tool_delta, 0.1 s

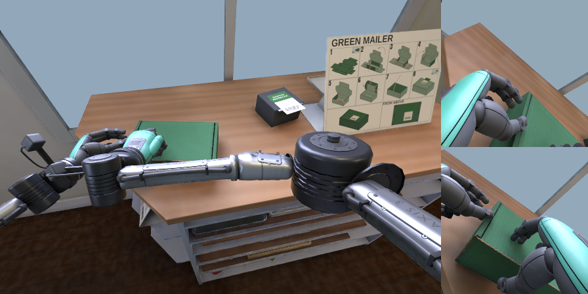R -184 402 343, 1 94 35, 2 -35 94, 66, tips 15 7 125, 23 86 125, 6 89 125, -10 40 66, -21 39 60. L -270 394 407, 79 23 57, 60 -11 -79, 21, tips 17 -28 124, 24 -64 125, 6 -64 125, -10 -40 66, -22 -39 59. Base. Head 0 42. Camera 474, 0 72 69, 100 0 0

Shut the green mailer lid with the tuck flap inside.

R500499505502500500485t500500500i500498500m500492500r500500500l500500500 L490500502501498500503t482503498i500499500m500500500r500500500l500500500 B500500500
